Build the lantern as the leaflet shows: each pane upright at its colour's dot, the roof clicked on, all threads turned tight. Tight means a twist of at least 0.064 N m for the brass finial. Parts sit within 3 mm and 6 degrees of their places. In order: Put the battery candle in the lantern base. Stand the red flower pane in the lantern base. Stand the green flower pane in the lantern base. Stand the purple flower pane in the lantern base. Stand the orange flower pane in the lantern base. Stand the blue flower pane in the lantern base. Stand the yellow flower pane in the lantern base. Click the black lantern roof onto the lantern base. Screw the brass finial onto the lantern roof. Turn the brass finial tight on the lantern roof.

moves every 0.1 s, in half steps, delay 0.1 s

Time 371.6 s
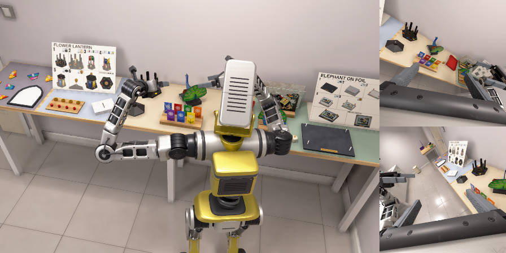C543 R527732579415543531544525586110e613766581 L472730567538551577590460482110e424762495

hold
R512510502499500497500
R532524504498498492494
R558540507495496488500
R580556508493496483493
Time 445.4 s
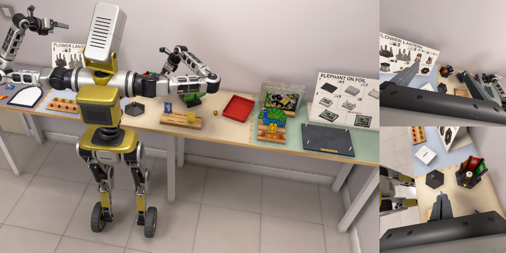C543 R467782663446583512522500597001e538744594 L341713663551551569585460466110e280745601

R431504588e458508605
R432508586503504499500
R434514583
R443518574
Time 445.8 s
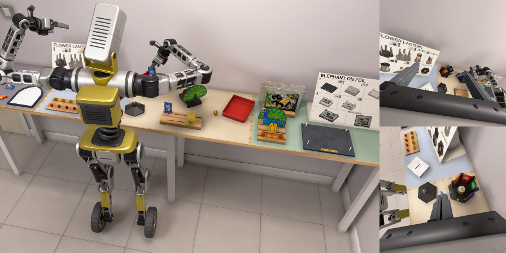C543 R452783682446583513524500597001e529746617 L341713663551551569585460466110e280745601

R455520562500502500500
R473520537
R489518517
R500512504
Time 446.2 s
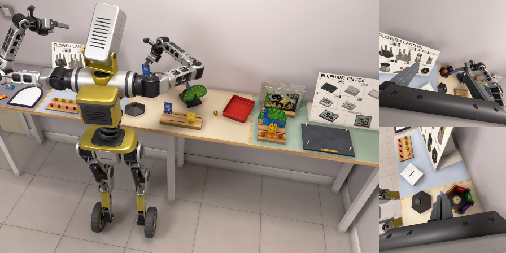C543 R443787693446583513524500597001e519749630 L341713663551551569585460466110e280745601

R502508501
hold
hold
hold
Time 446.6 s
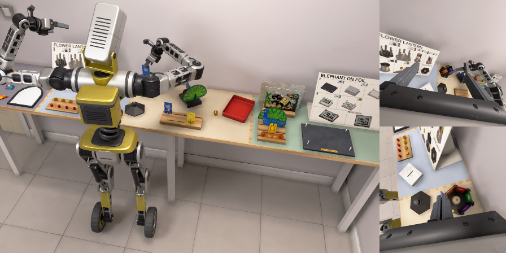C543 R443788693446583514525500597001e519749630 L341713663552551569585460466110e280745601

R500508500
R500516500
R500520500
R500522500
R500534500
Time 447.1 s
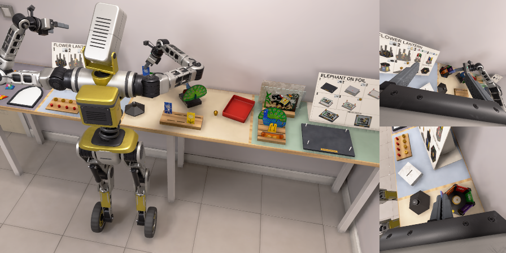C543 R443791693446583514525500597001e519751630 L341713663552551569585460466110e280745601

R500550500
R500566500
R501576498
R500574500
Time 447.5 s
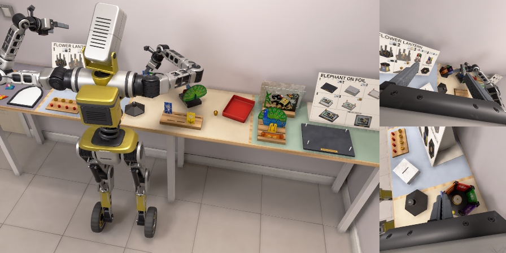C543 R443801693446583513524500597001e518755630 L341713663552551569585460466110e280745601

R502566501
R500550500
R500532500
R500514500
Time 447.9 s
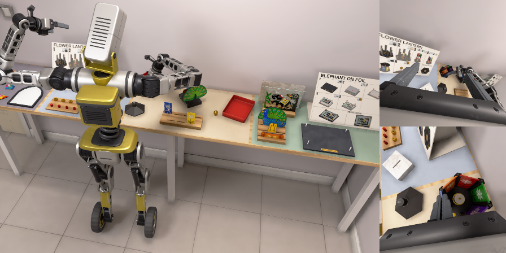C543 R443815693446583513524500597001e517761629 L341713663552551569585460466110e280745601

hold
hold
R500502500500500500520
hold
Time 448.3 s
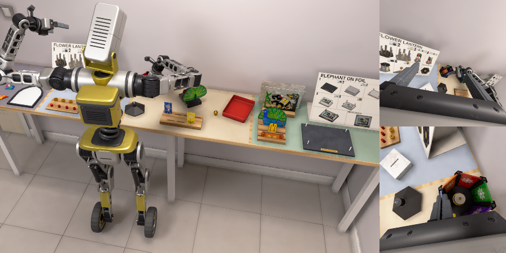C543 R443817693446583514525500597001e516762629 L341713663551551569585460466110e280745601

R500500500
hold
hold
hold
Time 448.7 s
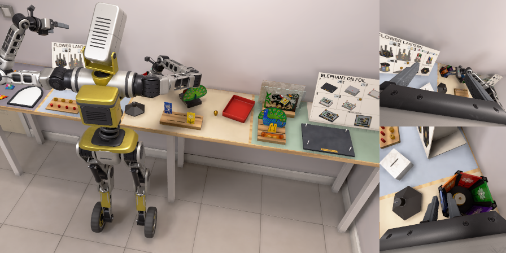C543 R443817693446583514524500597021e516762629 L341713663552551569585460466110e280745601

R500476500
R504454497
R517450482
R534460464e536472467
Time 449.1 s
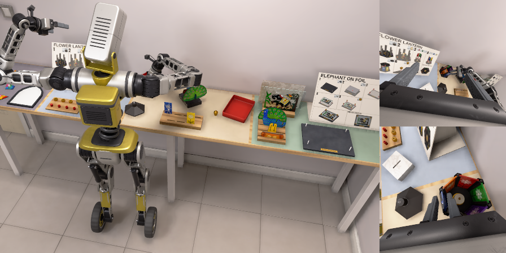C543 R444812693446583514525500597021e517760629 L341713663552551569585460466110e280745601

R556470444500498500500
R569480428
R576490419
R578492420500496500500
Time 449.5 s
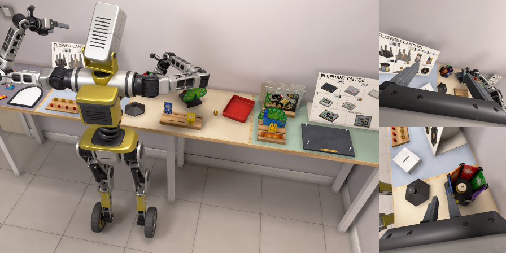C543 R455805682446583514524499597021e528754617 L341713663552551569585460466110e280745601

R578494420
R579498418
R579500418497498501500
R578500420497496501500
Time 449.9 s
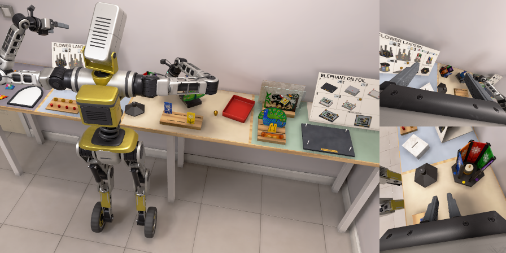C543 R472804664446583513523499597021e537749595 L341713663552551569585460466110e280745601

R578502420
R578504420
R577506417500498500500
R578506420500496500500e486458417
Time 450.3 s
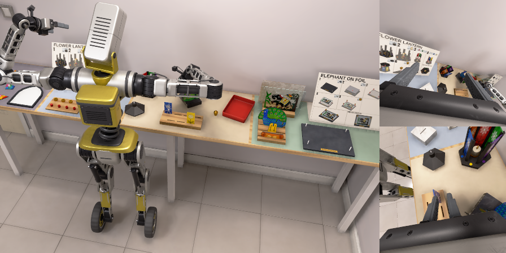C543 R489804647446583512521500598021e539739574 L341713663552551569585460466110e280745601

R578508420e481466426
R576510423e480472437
R568514430498498499500
R555516441
